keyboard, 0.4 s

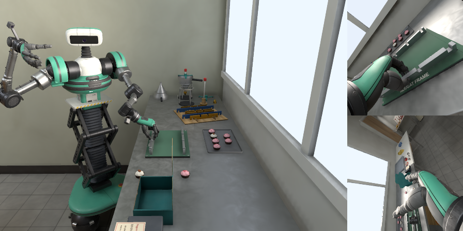R -595 134 1211, 100 4 -8, -9 40 -91, 96, tips 15 -12 123, 21 106 124, 4 106 125, -13 107 122, -28 104 102. L -124 621 1330, 20 97 10, -98 20 0, 7, tips 15 -36 124, 24 -58 125, 6 -58 125, -10 -43 56, -22 -42 51. Base. Camera 660, 0 35 94, 100 0 0

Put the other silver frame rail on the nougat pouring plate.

L> d4 f1 w1 q1 j5 x7
